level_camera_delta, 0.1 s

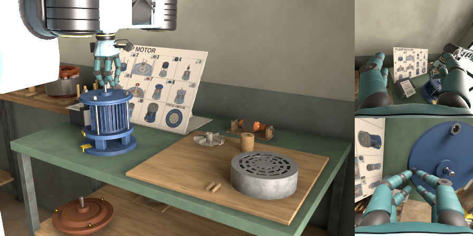R -225 278 1209, 1 100 0, -30 0 -95, 7, tips 19 -11 131, 19 12 131, -19 12 131, -19 -12 131. L -516 68 1336, 93 7 35, 35 -31 -88, 112, tips 19 66 131, 19 -66 131, -19 -66 131, -19 66 131. Base. Camera 472, 0 32 95, 100 1 0

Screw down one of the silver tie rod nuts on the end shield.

R500500489500429500501t499500500i500500500m500499500r500501500 L500500500500500500500 B500500500
